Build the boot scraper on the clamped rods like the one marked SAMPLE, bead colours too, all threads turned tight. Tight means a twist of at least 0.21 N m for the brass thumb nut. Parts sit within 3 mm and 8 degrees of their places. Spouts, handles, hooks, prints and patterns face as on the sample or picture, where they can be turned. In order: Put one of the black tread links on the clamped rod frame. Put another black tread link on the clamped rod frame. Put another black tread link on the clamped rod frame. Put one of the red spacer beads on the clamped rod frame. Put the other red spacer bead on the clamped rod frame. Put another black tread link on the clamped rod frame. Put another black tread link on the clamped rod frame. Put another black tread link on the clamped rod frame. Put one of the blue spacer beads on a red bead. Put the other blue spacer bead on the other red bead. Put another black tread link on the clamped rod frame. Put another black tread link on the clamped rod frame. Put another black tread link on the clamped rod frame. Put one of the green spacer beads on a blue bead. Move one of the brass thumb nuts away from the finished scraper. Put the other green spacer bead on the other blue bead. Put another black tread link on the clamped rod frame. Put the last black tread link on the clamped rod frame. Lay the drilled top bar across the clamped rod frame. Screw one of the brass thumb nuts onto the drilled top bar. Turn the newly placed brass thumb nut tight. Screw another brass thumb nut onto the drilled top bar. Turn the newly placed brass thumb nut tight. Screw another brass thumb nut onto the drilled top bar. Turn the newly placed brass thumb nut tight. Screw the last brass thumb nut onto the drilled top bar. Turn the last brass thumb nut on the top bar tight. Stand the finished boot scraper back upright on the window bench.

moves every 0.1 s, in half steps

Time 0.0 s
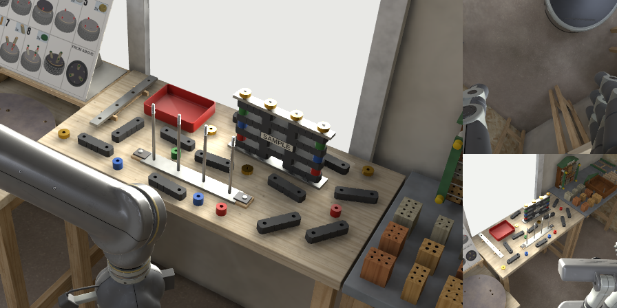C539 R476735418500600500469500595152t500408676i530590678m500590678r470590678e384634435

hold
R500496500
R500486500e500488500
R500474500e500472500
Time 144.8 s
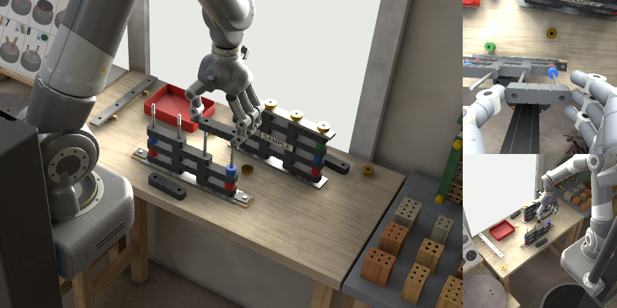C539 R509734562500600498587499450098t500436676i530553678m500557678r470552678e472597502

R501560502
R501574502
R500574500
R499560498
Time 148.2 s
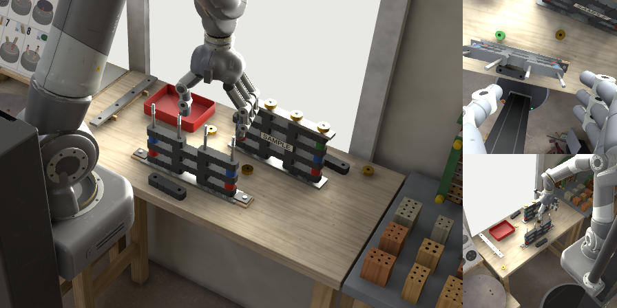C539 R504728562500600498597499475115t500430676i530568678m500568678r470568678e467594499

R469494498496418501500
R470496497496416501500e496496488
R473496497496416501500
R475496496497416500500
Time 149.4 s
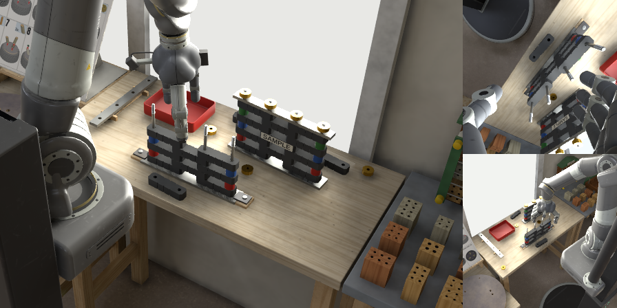C539 R486726560509600502487500599115t500430676i530568678m500568678r470568678e455590491

R476514498500416497500
R476520498500418497500e504498492
R475534496500420497500
R479548495502428499500
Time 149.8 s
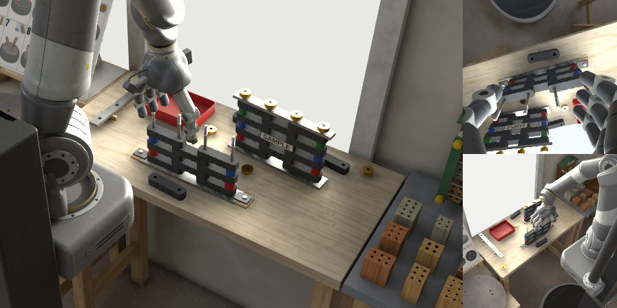C539 R481731560509599508430501571115t500430676i530568678m500568678r470568678e456590490

R486568498500458500500
R493584500500488500500
R496590501e570536565
R497586500e560540568
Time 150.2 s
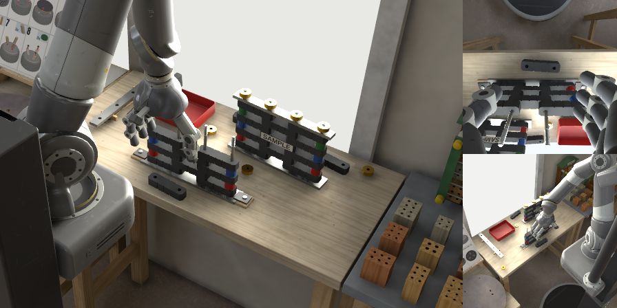C539 R479749560507599509417501556115t500430676i530568678m500568678r470568678e472596501

R499582498e537540574
R500570500e513534575
R500554500
R500530500502500499500
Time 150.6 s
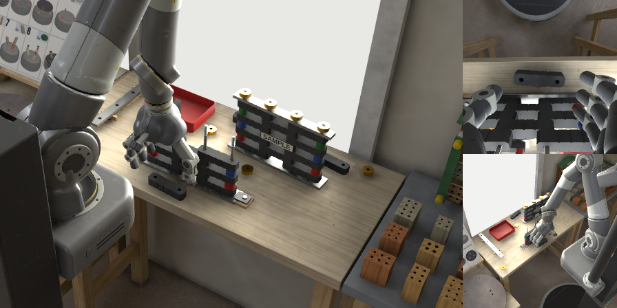C539 R478765560507599509418500557115t500430676i530568678m500568678r470568678e477604516

hold
R502498499
hold
R500502500
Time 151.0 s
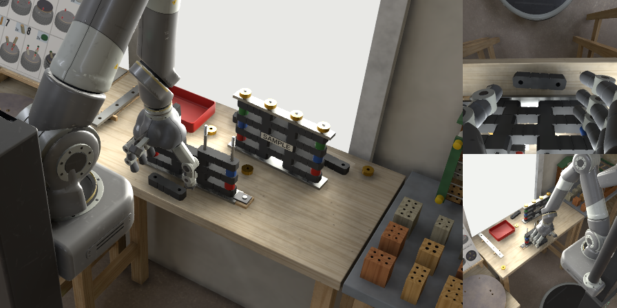C539 R478766559507599510417500556115t500430676i530568678m500568678r470568678e476605518

R501516502500502500500
R501530502
R501536502
R500536500
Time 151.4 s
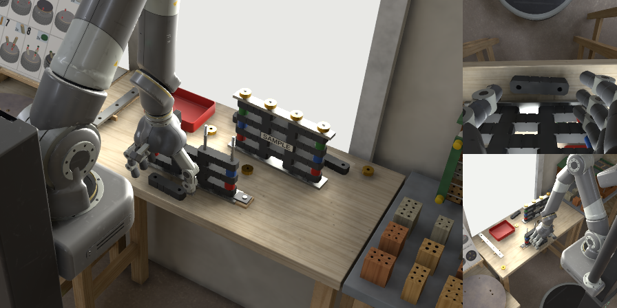C539 R479772560507599510418500557115t500430676i530568678m500568678r470568678e474608526

R500528497
R500516500
R501508502
hold
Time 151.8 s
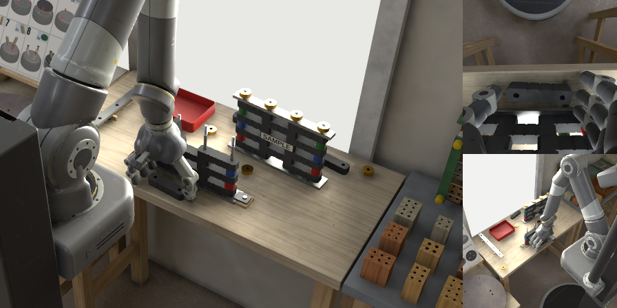C539 R479776560507599510418500557115t500430676i530568678m500568678r470568678e474611531

hold
hold
Rt500508500i500497500m500497500r500496500
Rt500510500i500489500m500489500r500489500
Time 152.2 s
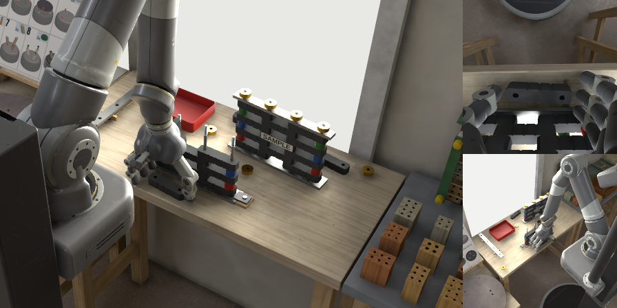C539 R479776560507599510418500557113t500431676i530567678m500567678r470567678e474611531

Rt500507500r500494500
Rt500502500i500495500m500495500r500494500
Rt500496500i500501500r500499500
Rt500502501i500499500m500498500r500497500
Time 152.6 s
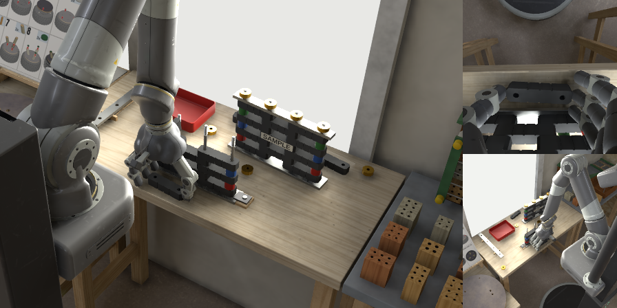C539 R479776560507599510418500557101t500436676i530559678m500560678r470559678e474611531

Rt500507501i500496500m500495500r500495500
Rt500514500i500492500m500491500r500491500
R500498500i500492500m500490500r500492500
R500488497t500511500i500494500m500488500r500494500
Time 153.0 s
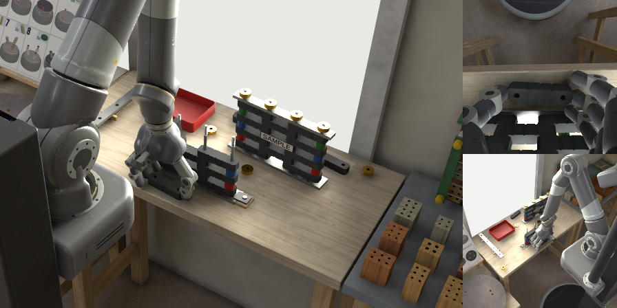C539 R479776560507599510418500557096t500440676i530553678m500560678r470552678e474611531

R499476498t500508500i500496500m500489500
R498468501t500505500i500499500m500491500r500499500
R500468500500500500500t500503500i500501500m500492500r500501500
R502470499t500501500i500502500r500502500e507480462
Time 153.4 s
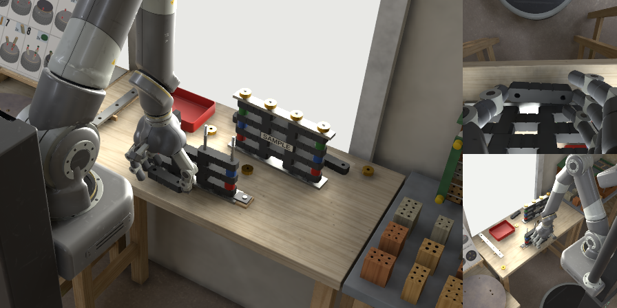C539 R479770560507599510418500557096t500440676i530550678m500559678r470550678e474607524

R500460500t500501500m500493500r500503500e503476453
R500438500500498500500t500501500i500502500e500466428
R500424497500496500500t500501500i500502500m500494500e485460419
R500416497e467458420
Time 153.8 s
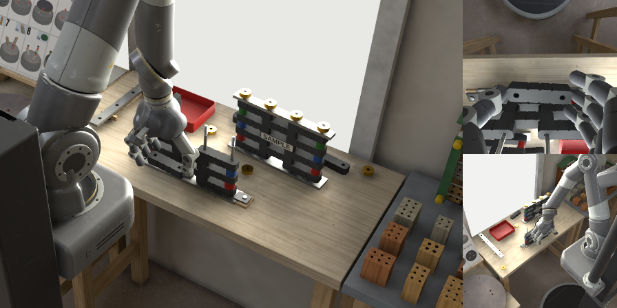C539 R479757559508599510417500556097t500438676i530552678m500559678r470552678e472599510

R498410501498496501500m500495500r500501500e447458420
R501402504498494501500i500501500e433462422
R510394507t500501500e422468428
R525398517498496501500
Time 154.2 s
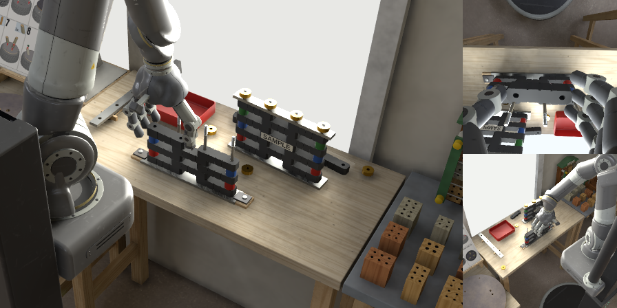C539 R479735560507599510416501554098t500437676i530553678m500559678r470553678e457590492

R545432534498494501500
R563470548r500501500
R560504545
R541518529500498500500
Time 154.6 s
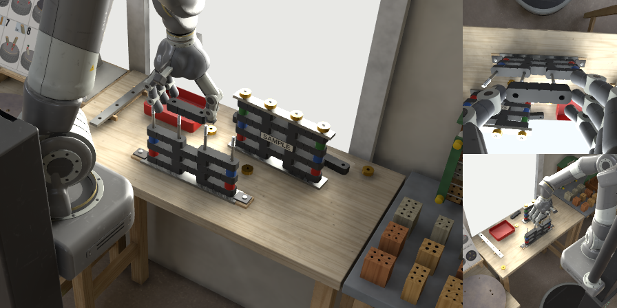C539 R490727569506599510414500551098t500437676i530553678m500558678r470553678e461591493

R517514513
hold
hold
R502498499
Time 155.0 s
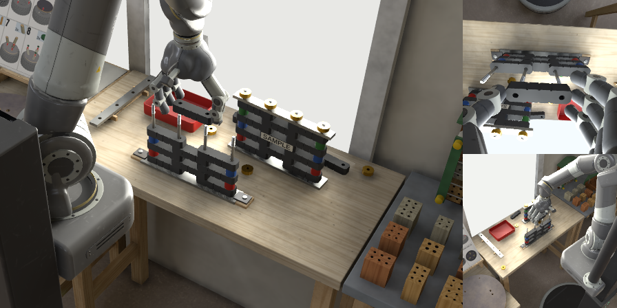C539 R493729570506599510414500550098t500437676i530553678m500558678r470553678e465593495

hold
R500502500
R498508501503500500500
R497514502
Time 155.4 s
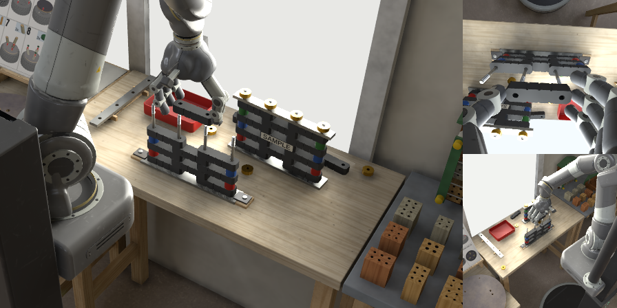C539 R492729570506599511414500550098t500437676i530553678m500558678r470553678e465593495

R497514502
R498514501
R500512500
R500512500
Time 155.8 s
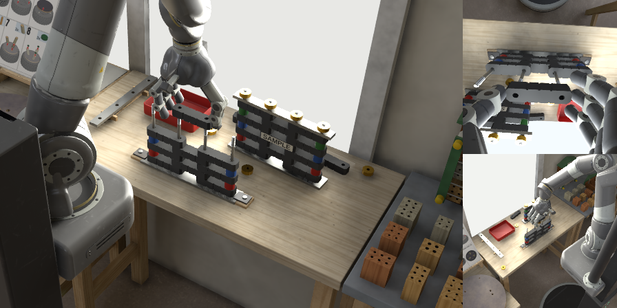C539 R492733571506599511414500550098t500437676i530553678m500558678r470553678e468594496

hold
hold
hold
R499522498
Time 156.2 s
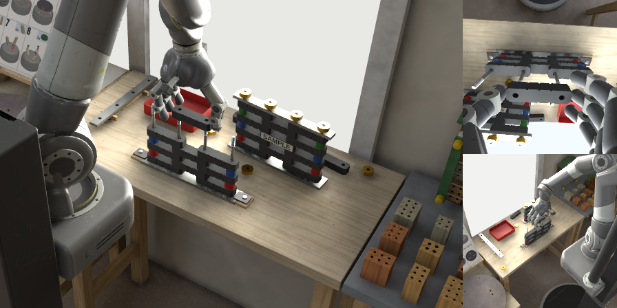C539 R492734571506599511414500550098t500437676i530553678m500558678r470553678e468594497

R500548500
R501558502
R501554502
R499542498
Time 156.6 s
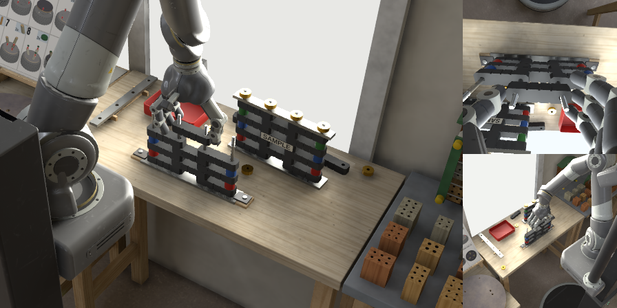C539 R492745571506599511414500551098t500437676i530553678m500558678r470553678e475598504

R499530498
R500516500
hold
hold
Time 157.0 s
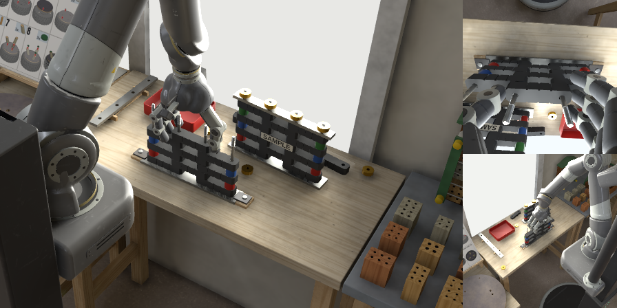C539 R492749571506599511414500550099t500436676i530553678m500558678r470553678e477600507

Rm500497500
Rt500501500m500499500
Rt500499500i500501500m500501500r500501500
Rt500497500i500503500m500502500r500503500
Rt500496500i500504500m500503500r500504500
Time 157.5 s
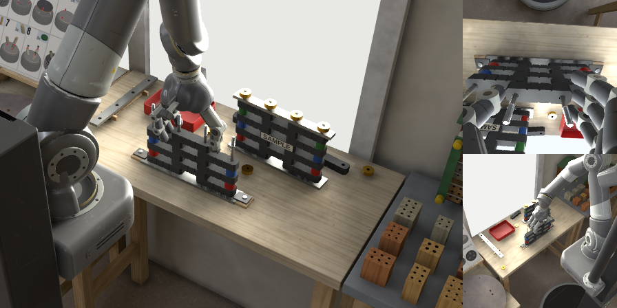C539 R492749571506599511414500550102t500435676i530555678m500560678r470555678e477600507

Rt500495500i500505500m500504500r500505500
Rt500494500i500511500m500507500r500512500
Rt500497500i500510500
Rt500499500r500507500
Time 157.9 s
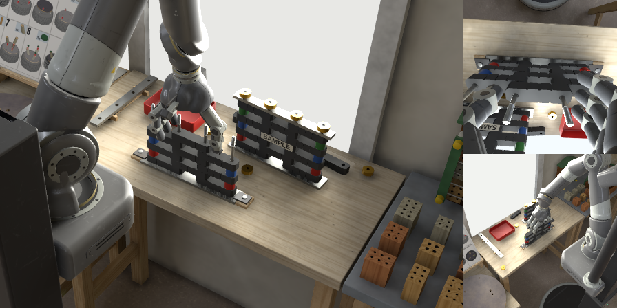C539 R492749571506599511414500550113t500430676i530565678m500566678r470566678e477600507

hold
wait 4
R500496500
R502472499
R502446499
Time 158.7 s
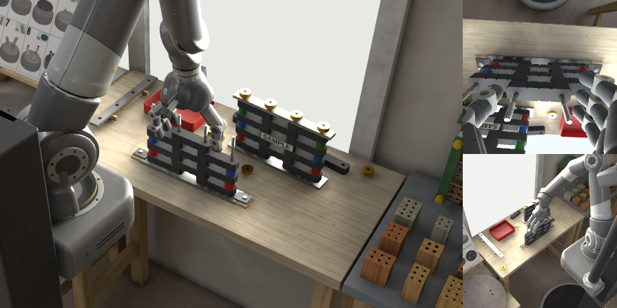C539 R492747571506599511414500550113t500431676i530567678m500567678r470567678e476599505

R499426498
R499422498
R498450501
hold
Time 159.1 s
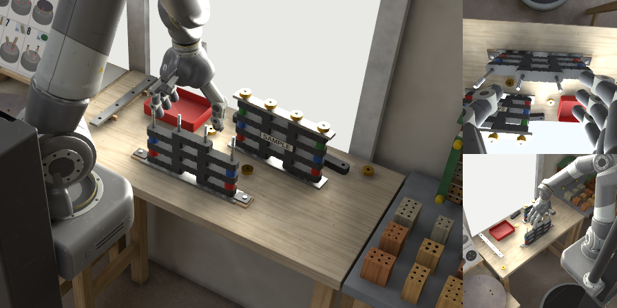C539 R492732570507599511414500551113t500431676i530567678m500567678r470567678e467594496

hold
hold
R499486506497500502500t500508500i500496500m500495500r500496500
R498474514491498504500t500516500i500488500m500487500r500488500
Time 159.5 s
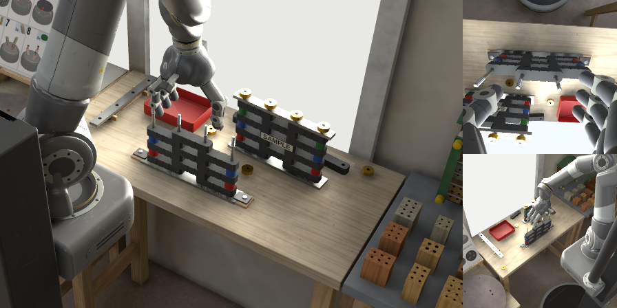C539 R492731571506599510414500550111t500432676i530566678m500566678r470566678e467594496

R497470517489498505500t500514500i500488500r500488500
R495474521489498505500t500508500i500488500m500487500r500488500
R492488533484496509500i500488500m500488500r500488500
R490506547479494513500t500502500i500488500m500488500r500488500
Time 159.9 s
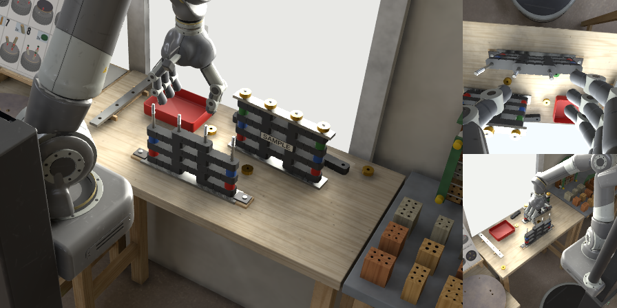C539 R490726576500600501412500548083t500444676i530551678m500550678r470551678e471596500

R491516556475494513500t500505500i500488500m500488500r500488500
R489516555475494513500t500508500i500488500m500488500r500488500
R485518551478494511500t500511500i500488500m500488500r500488500
R487524547480494510500t500512500i500489500m500490500r500489500
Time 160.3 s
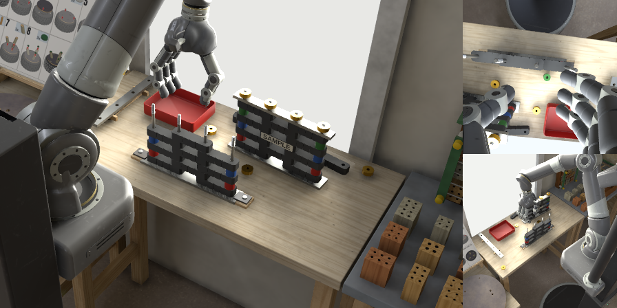C539 R488729588491598482410500544062t500451676i530537678m500536678r470537678e484608517

R489530545480496507500t500512500i500495500m500495500r500495500
R489532543483496507500t500512500i500496500m500497500r500496500
R493540528489496505500t500502500
R497550510t500508498i500494499m500494499r500494499
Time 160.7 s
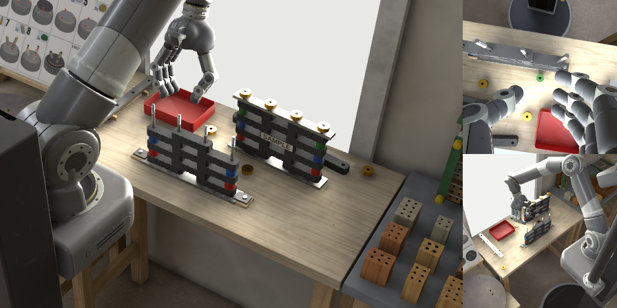C539 R485737596486594469409500541044t500463676i530530678m500530678r470530678e488621532

R498554501500500500500t500506500i500499500m500499500r500499500
R500552503t500509498i500497499m500497499r500497499
R500548503t500502500i500502500m500502500r500502500
R500546500e515526511
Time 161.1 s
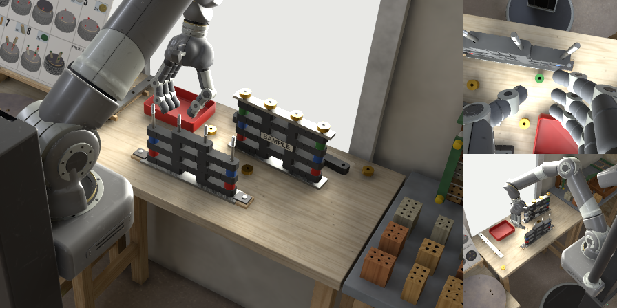C539 R485749597486594469409500541035t500469675i530527677m500527677r470527677e491628537

R500544500t500499501m500502501
R500542500
R500534500
R499528498
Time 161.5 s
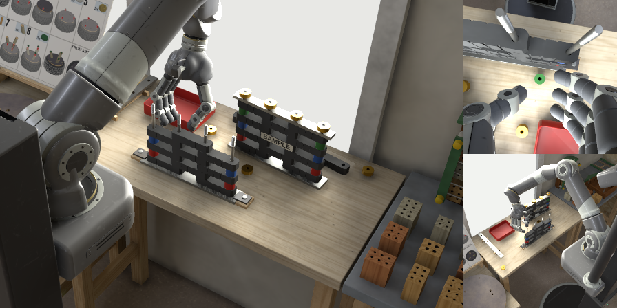C539 R485758597486594469409500541038t500468676i530529678m500530678r470529678e493633539

R500524500
R500522500
R500514500
hold
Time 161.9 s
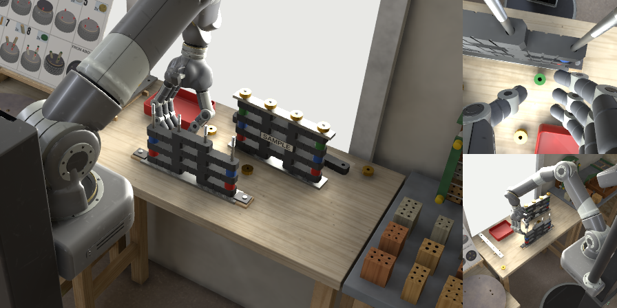C539 R485763597486594469409500541038t500468676i530529678m500529678r470529678e494636541

hold
hold
Ri500493501r500493501
Ri500487496r500487496
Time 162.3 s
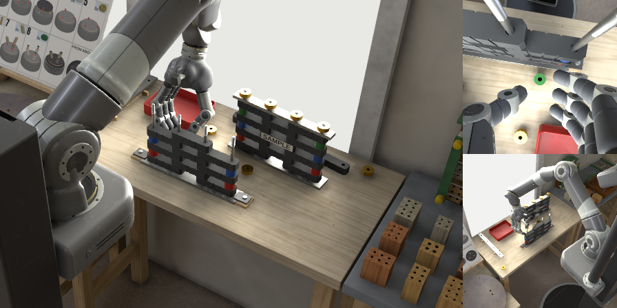C539 R485763597486594469409500541038t500468676i530526678m500529678r470526678e494635541

Ri500486496r500486496
Ri500487495r500487495
Ri500487495r500487495
Ri500487494r500487494
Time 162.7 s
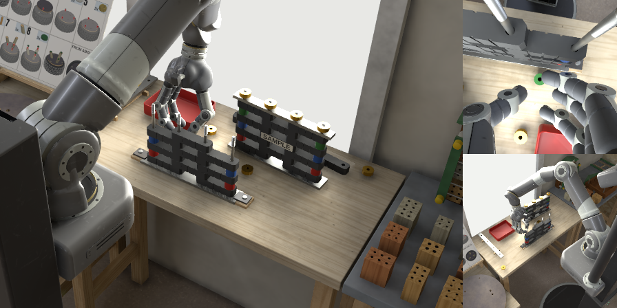C539 R485763597486594469409500541038t500468676i530509672m500529678r470509672e494635541

Ri500488494r500488494
Ri500488493r500488493
Ri500488493r500488493
Ri500489492r500489492
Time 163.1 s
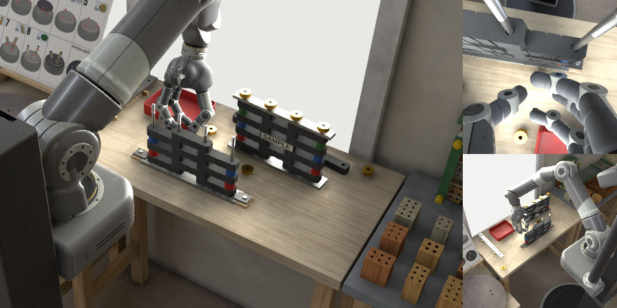C539 R485762597486594469409500541038t500468676i530494663m500529678r470494663e494635541

Ri500489492r500489492
Ri500491492r500491492
Ri500494495r500494495
R499506498i500496496r500496496
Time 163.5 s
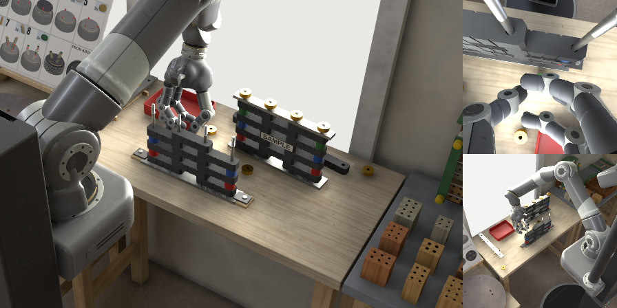C539 R485763597486594469409500541038t500468676i530484655m500529678r470484655e494635541

R496514495i500498497r500498497
R494522492
R496528491i500499498r500499498
R496532491i500499498r500499498
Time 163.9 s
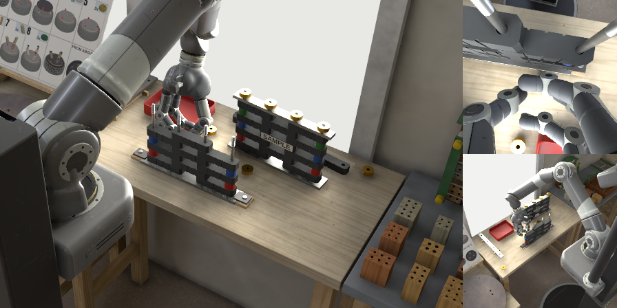C539 R484768595486594469409500541038t500468676i530482652m500529678r470482652e495637542

R495532489i500499498r500499498
R496530488i500499498r500499498
R496528488i500499498r500499498
R497524492500500500500i500499498r500499498
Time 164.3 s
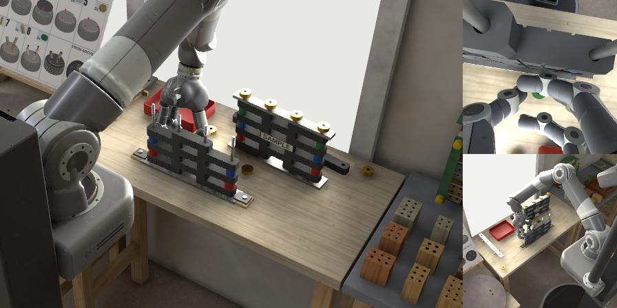C539 R483775592486594469409500541038t500468676i530481650m500529678r470481650e496640543

R498518494i500499498r500499498
Ri500499498r500499498
Ri500499498r500499498
Ri500500498r500500498
Ri500500498r500500498
Rt500506501i500500498m500497501r500500498
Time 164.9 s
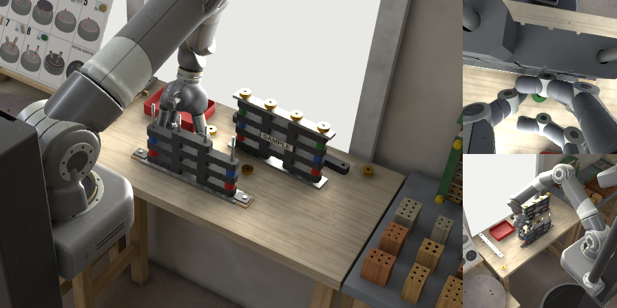C539 R483776592486594469409500541038t500468676i530480646m500529678r470480646e496642543

Ri500499498r500499498
Rt500507500i500499497m500496500r500499497
Rt500508500m500495500
Rm500495500
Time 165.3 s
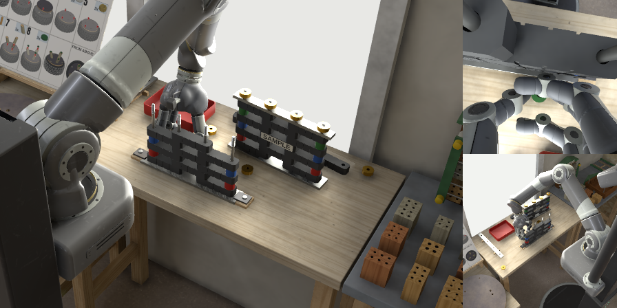C539 R483776592486594469409500541027t500475676i530480643m500525679r470479643e496642543

Rm500495500
Rt500502499m500495499
Rm500494499
Rt500502498m500493498
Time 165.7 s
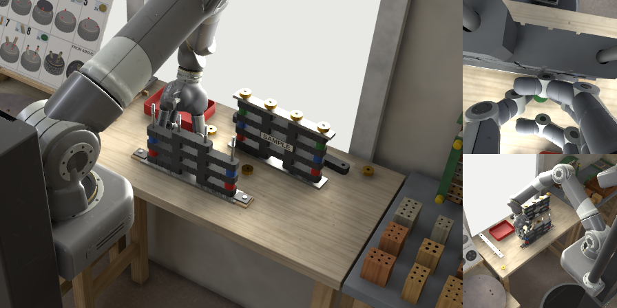C539 R483776592486594469409500541020t500478676i530479643m500522679r470479643e496641543

Rt500503498m500493498
Rt500505498m500493498
Rt500506498m500493498
Rt500507498
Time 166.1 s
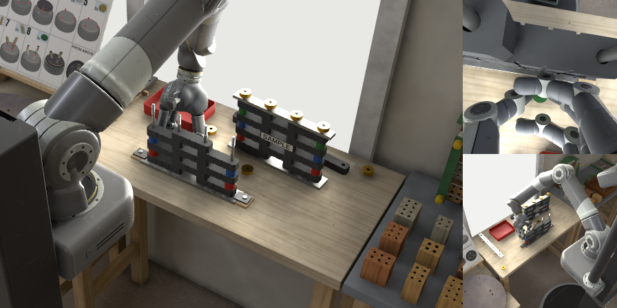C539 R483776592486594469409500541019t500478675i530479643m500521679r470479643e496642543

hold
R500488500
R501474502
R504458509
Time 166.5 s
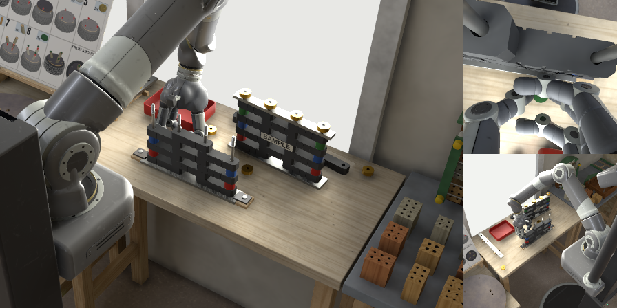C539 R483774592486594469409500541018t500480675i530479643m500521679r470479643e496640543

R507444517
R508440521
R509448519
R505470511
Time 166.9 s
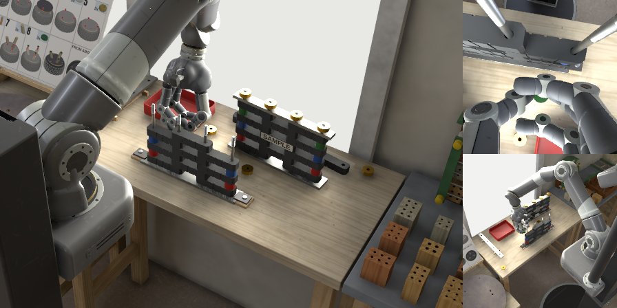C539 R485762596486594469409500541018t500480675i530479643m500521679r470479643e493634541

hold
hold
hold
R499466498500496500500t500499501i500519524m500497499r500519524
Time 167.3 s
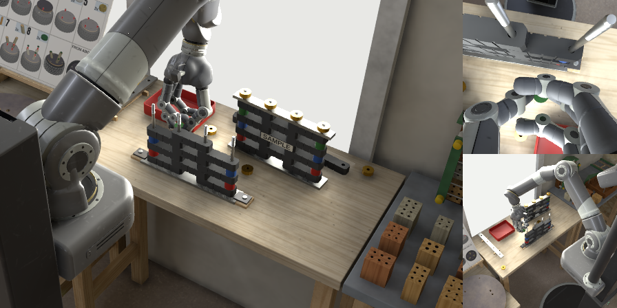C539 R485760597486594469409500541018t500480675i530479643m500521679r470479643e493634541

R500428500500492500500i500535535r500535535
R498402501500488500500i500531529r500531529e483454473
R496392498498484501500i500517514r500517514
R487390492498482501500i500502503r500502503
